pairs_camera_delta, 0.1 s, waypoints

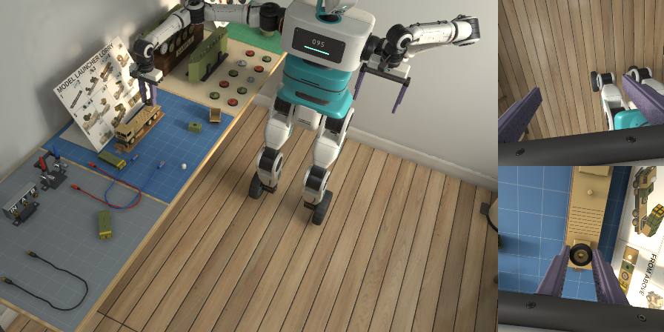R -422 -274 1975, -8 67 74, -91 -36 23, 35. L 436 -221 1620, -9 67 74, -91 -36 22, 128. Base. Camera 2191, 9 -67 -74

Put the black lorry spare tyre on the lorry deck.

R: position x=+0 y=+0 z=+0 grip=-9 | L: position x=+1 y=+0 z=+0 rotation rx=+0.1 ry=+0.0 rz=+0.0 | base forward=+50 left=+0 turn_left=+0.0
